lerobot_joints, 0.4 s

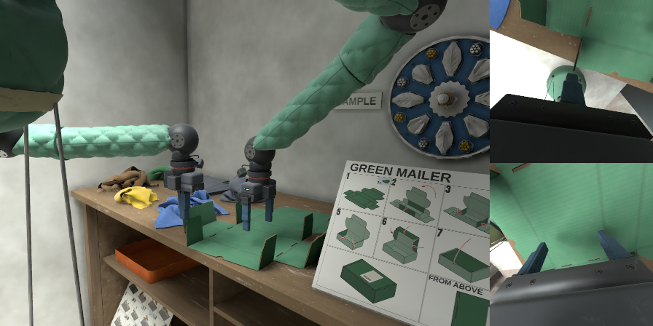R joints 80 54 -123 105 70 -52 -4, 632 -344 61, 0 1 -100, 90 -44 -1, 96. L joints 47 15 -84 102 48 -92 61, 548 -151 94, 0 -1 -100, -39 -92 1, 0. Torso joints 936. Base. Camera -293 -523 379, 96 23 -15, 23 -97 1
{"right_j1.pos": 79.5, "right_j2.pos": 54.3, "right_j3.pos": -122.8, "right_j4.pos": 105.3, "right_j5.pos": 70.1, "right_j6.pos": -52.1, "right_j7.pos": -4.4, "right_grip.pos": 87, "left_j1.pos": 46.9, "left_j2.pos": 14.9, "left_j3.pos": -83.6, "left_j4.pos": 102.1, "left_j5.pos": 48.2, "left_j6.pos": -92.1, "left_j7.pos": 61.0, "left_grip.pos": 0, "t1.pos": 936.0, "forward.pos": 0.0, "left.pos": 0.0, "turn_left.pos": 0.0}

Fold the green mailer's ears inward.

{"right_j1.pos": 79.4, "right_j2.pos": 53.5, "right_j3.pos": -123.3, "right_j4.pos": 105.4, "right_j5.pos": 68.9, "right_j6.pos": -52.5, "right_j7.pos": -6.4, "right_grip.pos": 87, "left_j1.pos": 46.2, "left_j2.pos": 15.2, "left_j3.pos": -84.4, "left_j4.pos": 102.4, "left_j5.pos": 47.0, "left_j6.pos": -91.9, "left_j7.pos": 61.2, "left_grip.pos": 0, "t1.pos": 936.0, "forward.pos": 0.0, "left.pos": 0.0, "turn_left.pos": 0.0}
